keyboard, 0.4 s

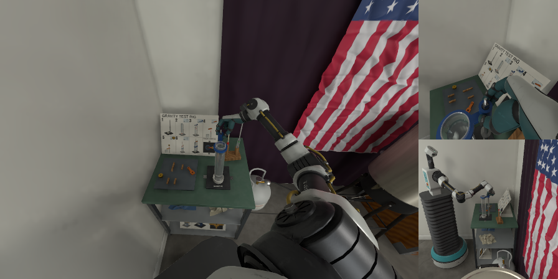R 61 469 556, -43 82 -37, -67 -1 74, 22, tips 15 29 125, 23 65 125, 6 65 126, -10 42 56, -22 42 51. Base. Head -33 42. Camera 799, 0 67 74, 100 0 0

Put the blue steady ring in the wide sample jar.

> a1 f69 x15
